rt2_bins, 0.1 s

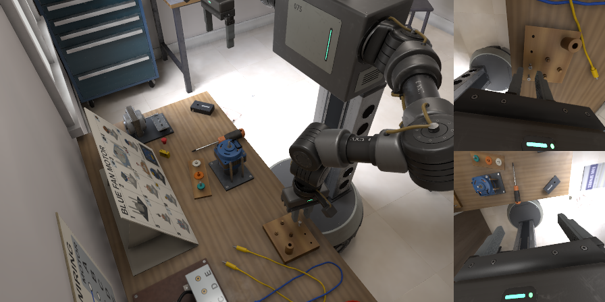R 356 -150 375, 0 0 -100, 0 -100 0, 110. L 409 333 65, 0 0 -100, 97 -26 0, 26. Base. Camera 819 681 895, -33 -59 -74, -85 53 -5

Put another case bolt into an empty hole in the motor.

0 128 128 128 128 128 128 0 128 128 125 128 128 128 196 128 128 128
